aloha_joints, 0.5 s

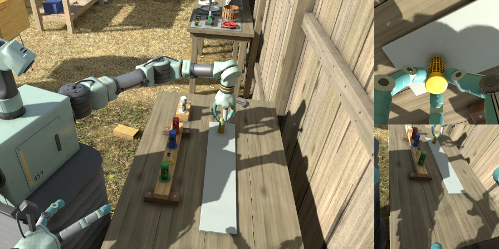R joints 40 53 0 130 -88 90 -124, 362 -162 280, 15 92 -35, 97 -20 -12, 142, tips 0 -82 147, 71 41 147, -71 41 147. L joints 86 71 -80 60 -133 116 -119, 455 637 75, 0 0 -100, 36 -93 0, 23, tips 0 19 147, 17 -10 147, -17 -10 147. Torso joints 353. Base. Camera 711 -477 877, -29 75 -59, 92 38 4
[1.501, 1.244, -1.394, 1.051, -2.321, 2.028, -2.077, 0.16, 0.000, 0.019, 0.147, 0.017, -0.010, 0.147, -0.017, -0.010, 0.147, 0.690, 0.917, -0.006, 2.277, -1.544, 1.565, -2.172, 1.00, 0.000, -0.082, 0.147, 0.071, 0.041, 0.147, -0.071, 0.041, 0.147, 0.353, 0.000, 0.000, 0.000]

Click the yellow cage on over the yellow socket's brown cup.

[1.562, 1.246, -1.415, 1.057, -2.357, 2.092, -2.109, 0.04, 0.000, -0.002, 0.135, -0.009, 0.006, 0.129, 0.010, 0.006, 0.129, 0.689, 0.917, -0.005, 2.277, -1.544, 1.565, -2.172, 1.00, 0.000, -0.082, 0.147, 0.071, 0.041, 0.147, -0.071, 0.041, 0.147, 0.353, 0.000, 0.000, 0.000]
